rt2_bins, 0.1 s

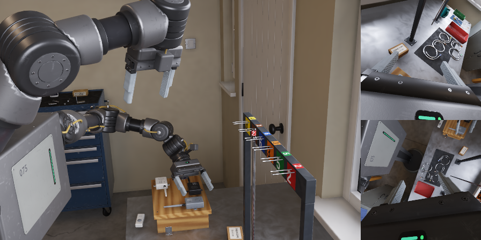R 413 8 1464, -28 21 -94, 73 69 -7, 85. L 492 446 989, 44 -72 -54, -79 -60 15, 110. Camera 563 -807 1667, -9 95 -31, 100 8 -5

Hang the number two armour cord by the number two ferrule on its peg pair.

0 133 133 126 129 132 113 65 128 128 128 128 128 128 0
